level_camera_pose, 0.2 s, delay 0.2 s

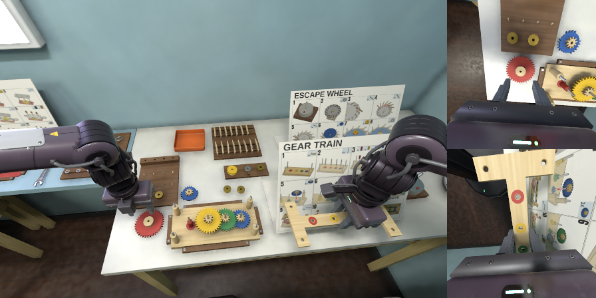R 305 524 218, 0 100 0, -11 0 99, 29. L -239 567 258, 0 100 0, 99 0 11, 47. Base. Head -6 49. Camera 667, 0 75 66, 100 0 0
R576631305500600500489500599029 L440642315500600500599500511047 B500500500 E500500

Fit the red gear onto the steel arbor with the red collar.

R576631305500600500489501599019 L440648315500600500600500510047
